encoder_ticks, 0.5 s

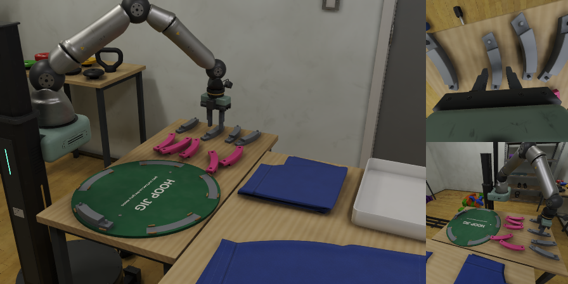R joints 50 50 -2 85 3 45 -46, 417 -462 36, 0 1 -100, -11 -99 -1, 40. Torso joints 491. Camera -1066 -1135 685, 83 38 -41, 42 -91 0
2612,2620,2026,3014,2079,2561,1523,40,491

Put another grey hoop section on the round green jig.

2611,2648,2025,3012,2076,2533,1522,40,491
